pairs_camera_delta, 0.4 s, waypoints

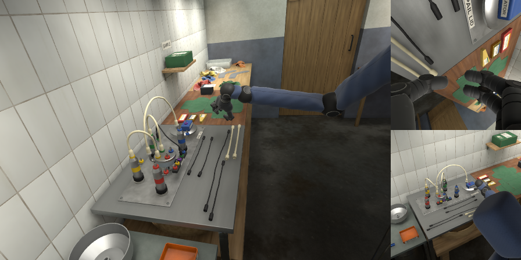R 165 -98 1341, 1 40 92, -69 -66 29, 27, tips 0 -25 158, 15 25 161, -15 25 160. Base. Camera 701, -12 -88 -47

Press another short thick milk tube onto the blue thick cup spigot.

position x=+58 y=+32 z=+58 rotation rx=-22.9 ry=-0.4 rz=-16.0 grip=+1 thumb thumb_x=+0 thumb_y=+0 thumb_z=+0 index index_x=+0 index_y=+0 index_z=+0 middle middle_x=+0 middle_y=-1 middle_z=+0 | base forward=+0 left=+0 turn_left=+0.0
